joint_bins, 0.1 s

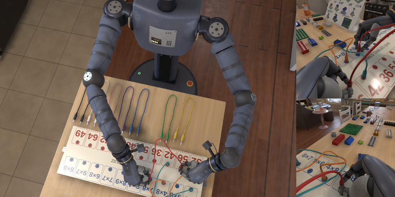R joints 80 7 -69 48 78 -49 38, 730 75 69, -10 58 -81, 99 17 0, 0, tips 15 36 124, 16 58 125, 7 44 66, -10 42 58, -22 41 53. L joints 61 37 -37 68 89 -74 5, 654 206 66, -22 -54 -81, -92 38 0, 0, tips 15 -35 124, 17 -57 125, 7 -44 65, -10 -42 58, -22 -41 53. Torso joints 645. Base. Camera 854 121 1291, -36 -10 -93, -23 97 -1

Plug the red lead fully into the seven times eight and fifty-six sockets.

128 128 128 128 127 128 129 1 128 129 128 128 128 128 128 129 127 128 128 128 128 128 128 127 128 128 128 128 128 128 0 128 127 128 128 130 128 128 128 128 128 127 127 128 128 128 128 128 128 128
